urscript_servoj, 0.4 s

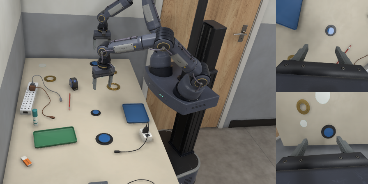R joints 23 17 -25 102 -9 48 62, 328 -505 142, 0 0 -100, 97 -23 0, 85. L joints -23 55 10 71 -28 67 -47, 528 -33 157, 0 0 -100, 100 0 0, 80. Torso joints 510. Base. Camera 1136 1227 1058, -47 -69 -55, -87 48 13
servoj([0.4019, 0.2907, -0.4373, 1.7761, -0.1583, 0.8456, 1.0867]) # right
rq_move(58) # right
servoj([-0.4040, 0.9613, 0.1713, 1.2351, -0.4836, 1.1777, -0.8156]) # left
rq_move(70) # left
set_torso([0.510])
set_base([0.000, 0.000, 0.0000])

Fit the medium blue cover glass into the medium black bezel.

halt
